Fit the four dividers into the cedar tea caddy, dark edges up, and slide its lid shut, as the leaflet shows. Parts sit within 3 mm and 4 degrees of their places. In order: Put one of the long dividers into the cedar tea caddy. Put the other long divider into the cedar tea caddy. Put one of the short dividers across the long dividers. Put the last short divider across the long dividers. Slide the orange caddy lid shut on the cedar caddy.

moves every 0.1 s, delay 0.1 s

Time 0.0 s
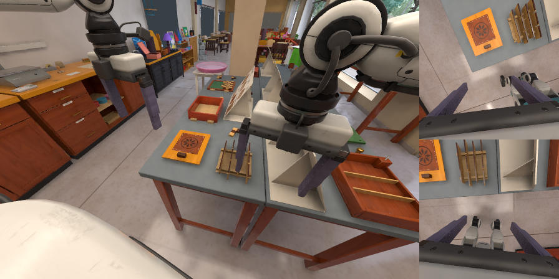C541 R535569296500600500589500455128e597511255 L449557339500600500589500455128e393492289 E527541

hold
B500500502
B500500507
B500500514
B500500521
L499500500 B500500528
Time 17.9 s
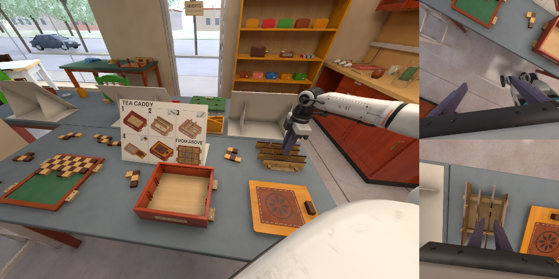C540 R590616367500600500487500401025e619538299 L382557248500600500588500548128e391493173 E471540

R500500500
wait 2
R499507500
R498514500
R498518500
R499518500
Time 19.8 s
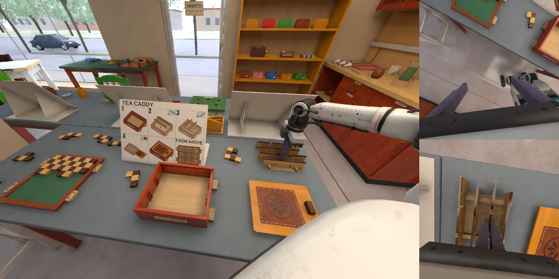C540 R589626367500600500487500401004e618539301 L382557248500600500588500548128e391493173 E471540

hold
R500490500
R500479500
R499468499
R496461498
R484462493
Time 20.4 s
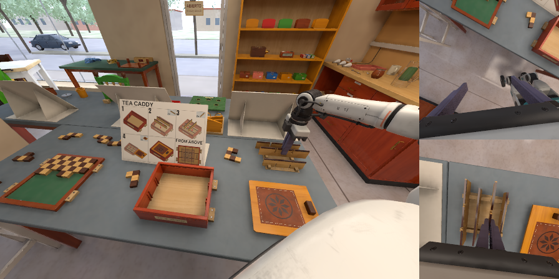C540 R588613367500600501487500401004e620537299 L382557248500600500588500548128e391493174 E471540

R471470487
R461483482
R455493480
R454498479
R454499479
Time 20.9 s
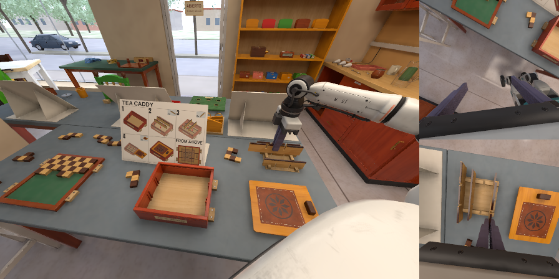C540 R567604358500600500487501401004e617537302 L382557248500600500588500548128e391492174 E471540

R453499478
R453499478e485496517 Le500500500
R453499479e481494519
R453498480
R454499479
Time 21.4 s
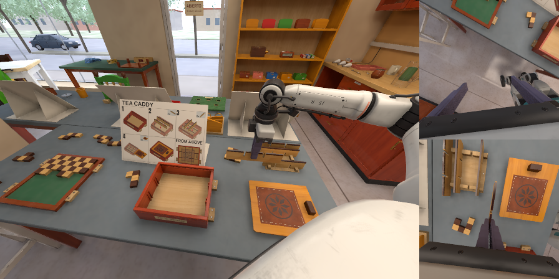C540 R541603346500600500487500401004e608535312 L382557248500600500588500548128e391492174 E471540

R454499479
R454499479
R454498479
R453498479e464494519
R453498479e459493518
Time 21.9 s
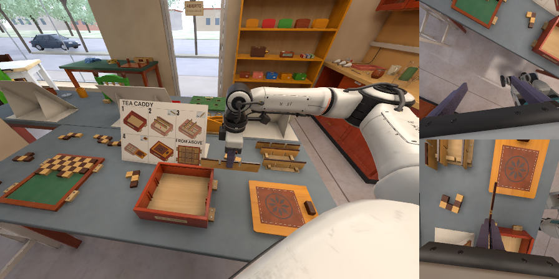C540 R515602334500600500487500401004e589533324 L382557248500600500588500548128e391492174 E471540

R454498479
R454499479
R454499479
R453498479
R454499480
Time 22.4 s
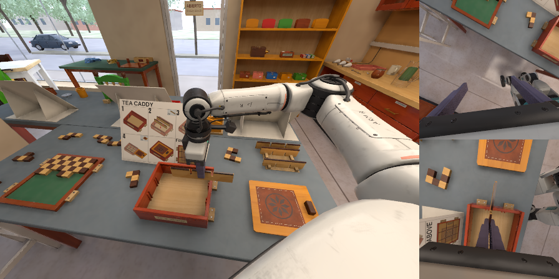C540 R489602322501600500487500401004e563533330 L382557248500600500588500548128e391492174 E471540

R456500480
R463505483
R473511488
R486513494
R496510498
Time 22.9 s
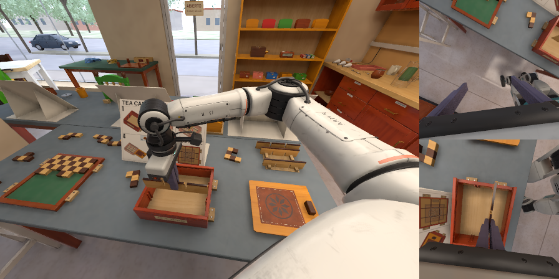C540 R472605314501600500487500401004e545535330 L382557248500600500588500548128e391492174 E471540

R500506500
hold
hold
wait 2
R500504500
R499509500
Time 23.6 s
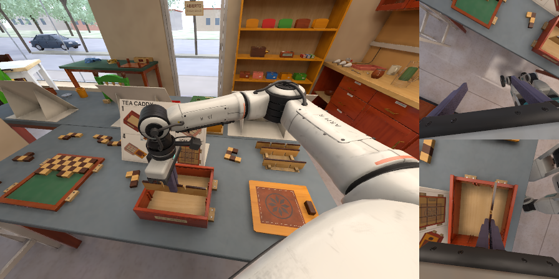C540 R472607314500600500487500401004e545536330 L382557248500600500588500548128e391492174 E471540

R499513500
R500515500
R500514500
R500512500
R501514500
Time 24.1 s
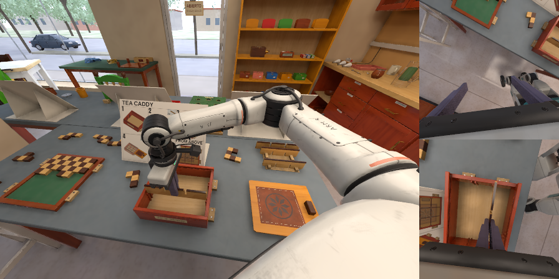C540 R472614314500600500487500401004e545540330 L382557248500600500588500548128e391492174 E471540

R500518500
R500520500e497507499
R500519500e497506499
R500514500
R500508500
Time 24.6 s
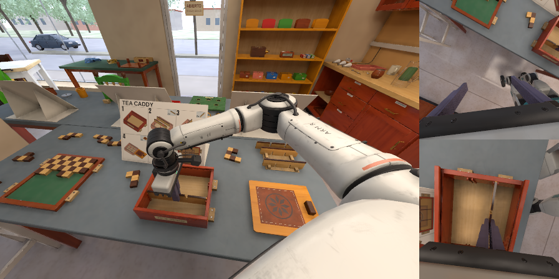C540 R472624314500600500487500401004e544544329 L382557248500600500588500548128e391492174 E471540

R500504500
hold
hold
R501502500500500500516
hold
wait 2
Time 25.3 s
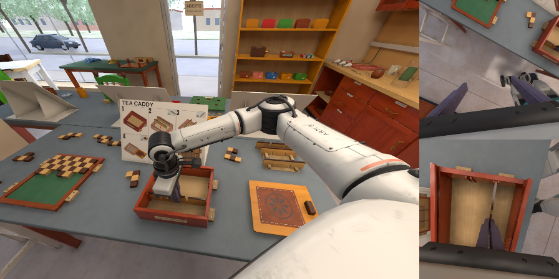C540 R472625314500600500487500401008e544544330 L382557248500600500588500548128e391493174 E471540

R500502500
hold
hold
hold
R500490500
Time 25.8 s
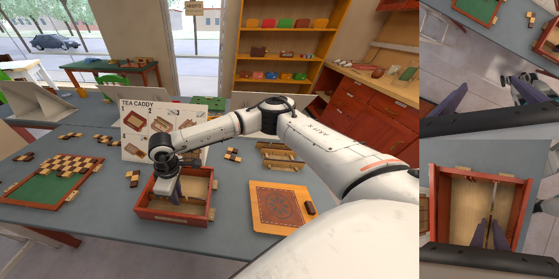C540 R472625314500600500487500401020e544544329 L382557248500600500588500548128e391492173 E471540

R501478501500500500506
R504465503
R509459505
R524469514
R538485523
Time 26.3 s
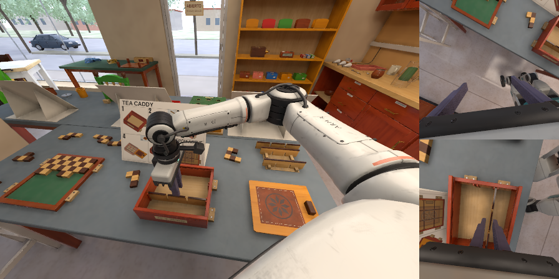C540 R477609318500600500487500401026e551536331 L382557248500600500588500548128e391493174 E471540

R545495527
R547499528
R546501528
R546501528e542498491
R546501528e542497488
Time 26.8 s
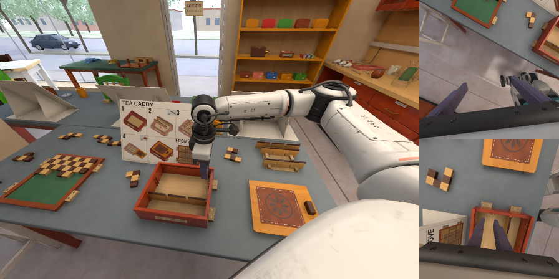C540 R503608333499600500487500401026e578536328 L382557248500600500588500548128e391493173 E471540

R546501528
R546501528
R546500528
R546501528
R546501528
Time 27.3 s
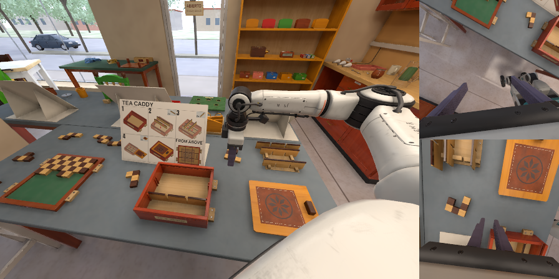C540 R528608349499600500487500401026e598536319 L382557248500600500588500548128e391493173 E471540

R546500528
R546500528
R546501528
R546501528
R546501528e510498492
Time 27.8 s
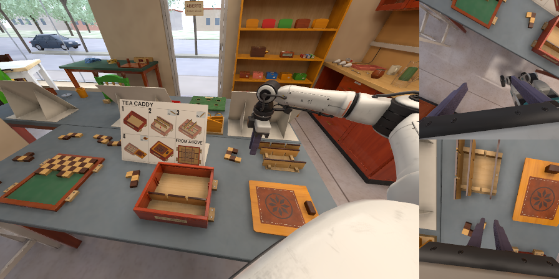C540 R554609364499600500487500401026e608537312 L382557248500600500588500548128e391493173 E471540

R546501528e507498494
R546500528e504499497
R546501528
R545501528
R543503526
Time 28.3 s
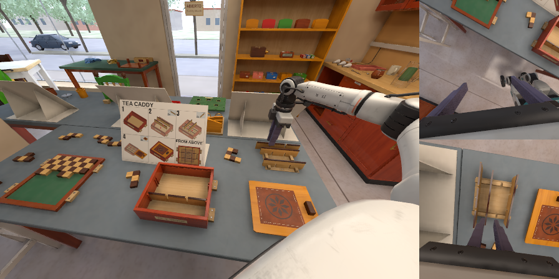C540 R580610380499600499487499401026e609537311 L382557248500600500588500548128e391493173 E471540

R536508522
R526514517
R514514509
R503511504
R500506501
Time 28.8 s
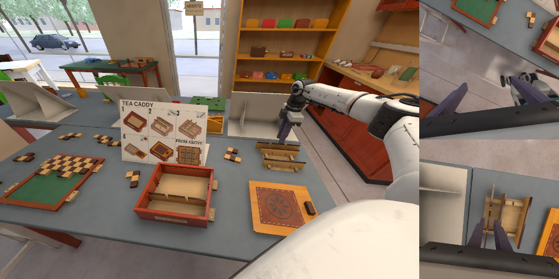C540 R592616387500600500487500401026e605539314 L382557248500600500588500548128e391493173 E471540

R499502500
hold
hold
hold
R500508501
R500515501
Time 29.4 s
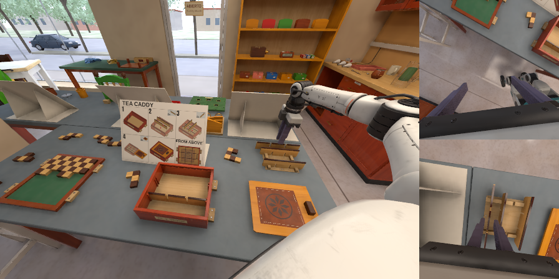C540 R592616387500600500487500401026e605540314 L382557248500600500588500548128e391493173 E471540

R499518500
R499518500
R500516500
R500512500
R500506500
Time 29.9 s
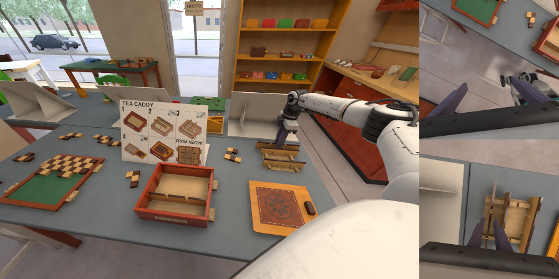C540 R592626387500600500487500401026e604543315 L382557248500600500588500548128e391493173 E471540

R500502500
hold
R500500500500500500474
hold
hold
hold
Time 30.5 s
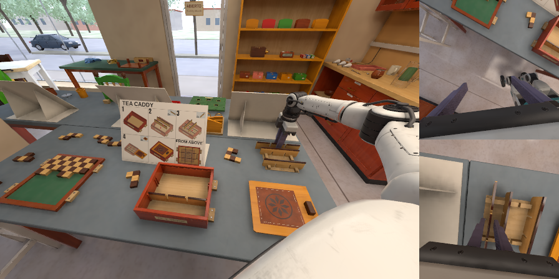C540 R592627387500600500487500401011e604543315 L382557248500600500588500548128e391493173 E471540

hold
hold
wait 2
R500490500
R500479500
R499467499
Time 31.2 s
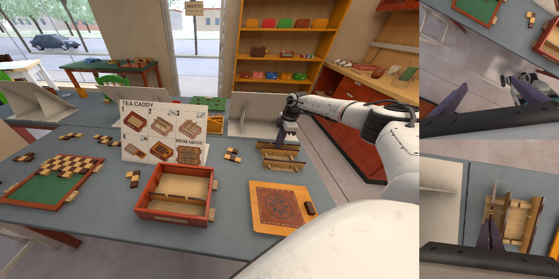C540 R592624387500600500487500401004e605541314 L382557248500600500588500548128e391493173 E471540

R495460498
R483462492e505486496 Le501500500
R470470485
R460483480
R456494478
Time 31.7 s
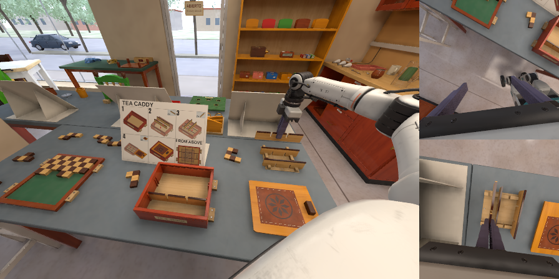C540 R582605383500600501487501401004e608536311 L382557248500600500588500548128e391492174 E471540

R454499478
R453499478
R452499477
R453499477
R453499477e487496510 Le500501500
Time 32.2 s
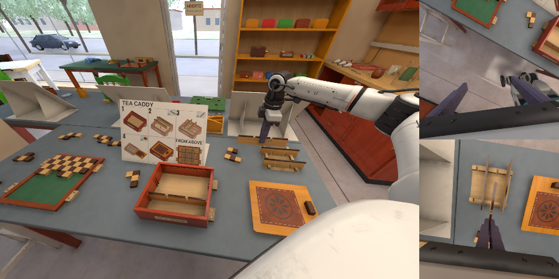C540 R556604370500600501487501401004e605536314 L382557248500600500588500548128e391492174 E471540

R454499477
R454498478
R453498477
R453499477
R453499477
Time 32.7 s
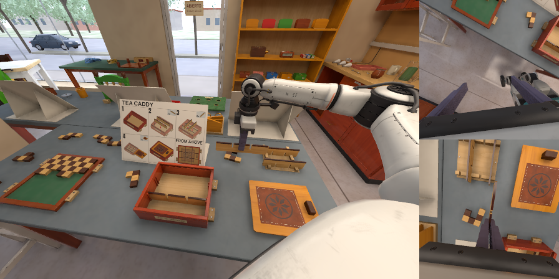C540 R530603357500600500487500401004e594534321 L382557248500600500588500548128e391492174 E471540

R454499478e470495514
R454498477
R453498477
R454499478
R454498478
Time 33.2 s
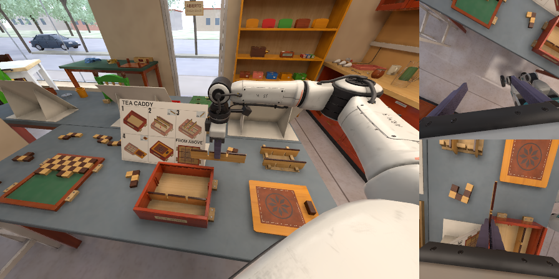C540 R502602343501600500487500401004e575533329 L382557248500600500588500548128e391492174 E471540

R453498477
R454499477
R456500479
R463506482
R472511486
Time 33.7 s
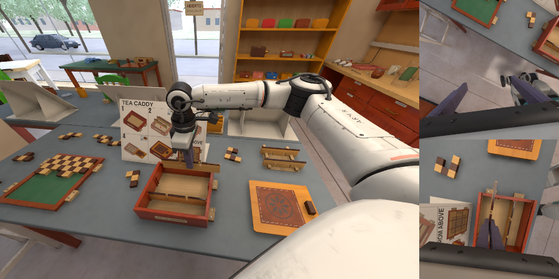C540 R479602332501600500487500401004e552533331 L382557248500600500588500548128e391492174 E471540

R485512493
R496510499
R501507500
hold
hold
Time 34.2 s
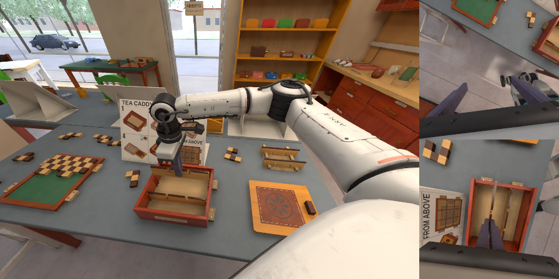C540 R474607330500600500487500401004e549535330 L382557248500600500588500548128e391492173 E471540

hold
hold
R499504500
R499508500
R500512500
R500514501
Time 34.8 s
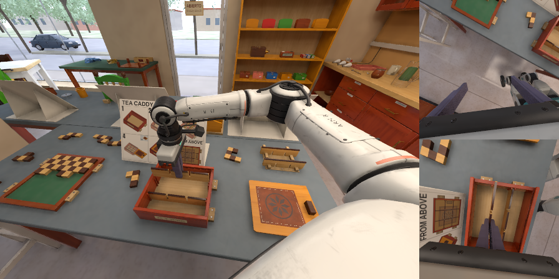C540 R474611330500600500487500401004e548537330 L382557248500600500588500548128e391492174 E471540

R500513500e500502500
R500512500
R500514500
R500518500
R500520500
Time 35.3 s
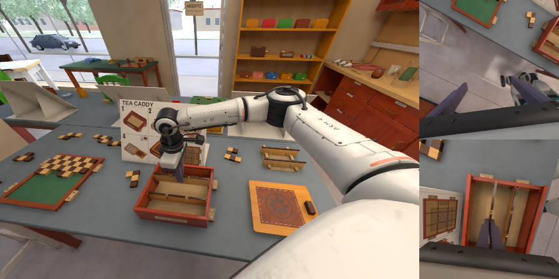C540 R474620330500600500487500401004e548540330 L382557248500600500588500548128e391492173 E471540

R500519500
R500513500
R500508500
R499504500
hold
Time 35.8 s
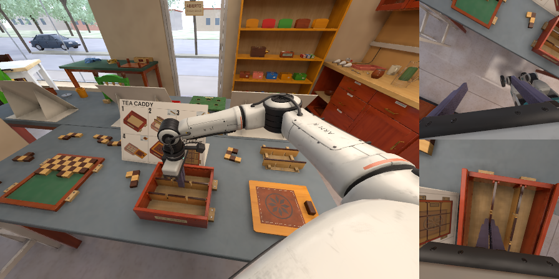C540 R473625330500600500487500401004e547543330 L382557248500600500588500548128e391492174 E471540

R500501500
hold
R500501500500499500516
hold
hold
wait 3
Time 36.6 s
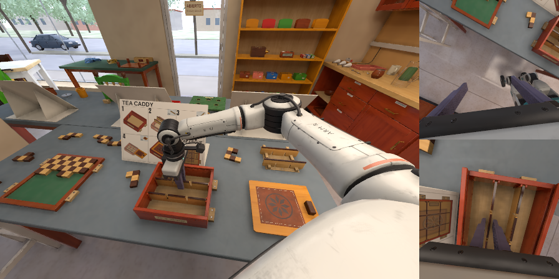C540 R473626330500600500488500401020e547543330 L382557248500600500588500548128e391492173 E471540

hold
hold
R500490500
R501479500500500500506
R504466501
R510460504
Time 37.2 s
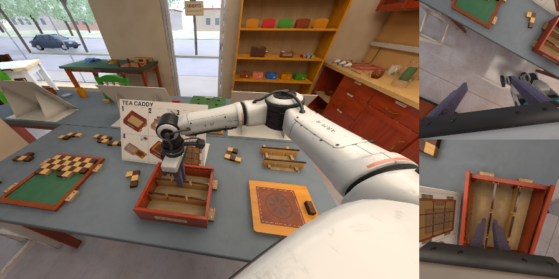C540 R474617330500600500488500401020e549539330 L382557248500600500588500548128e391492174 E471540

R525469511
R540484516
R547495519
R549499520
R549501520
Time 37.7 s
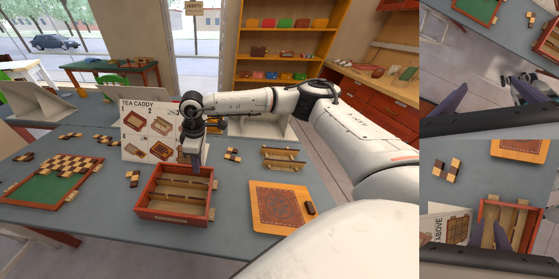C540 R495608339499600500488500401026e570535330 L382557248500600500588500548128e391492173 E471540

R549501520
R550501520e541499487
R550501520e539498485
R549501520e535500484
R549501520e532500483
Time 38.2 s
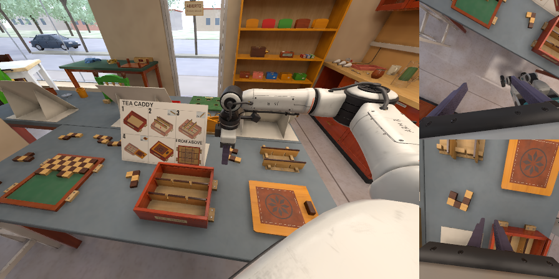C540 R523608350499600500488500401026e593536322 L382557248500600500588500548128e391492173 E471540

R549501520500501499500
R549501520
R549501520
R549501520
R549501520
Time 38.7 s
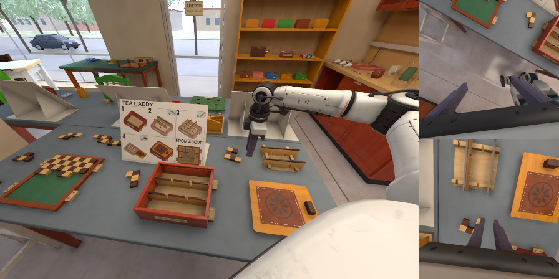C540 R550609361500600500487500401026e607536312 L382557248500600500588500548128e391492173 E471540

R549501520
R549501520
R549500520
R548501520
R547503519
